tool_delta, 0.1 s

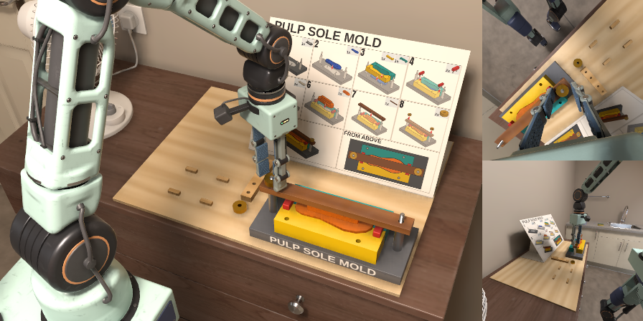R -2 759 806, 0 100 0, -58 0 82, 41. Base. Camera 896, -5 67 74, 100 8 0

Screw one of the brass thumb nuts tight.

R500500500500500507478 B500500500
